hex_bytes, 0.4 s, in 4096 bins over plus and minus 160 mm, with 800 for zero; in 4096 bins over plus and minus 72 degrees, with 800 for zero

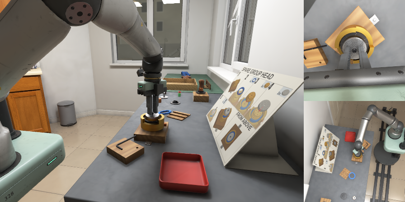R 2 224 630, 0 100 0, 76 0 65, 18. Base. Camera 326, 0 28 96, 100 0 0

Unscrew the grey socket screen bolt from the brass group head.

8058007FC7FD805D4FD6E800800800
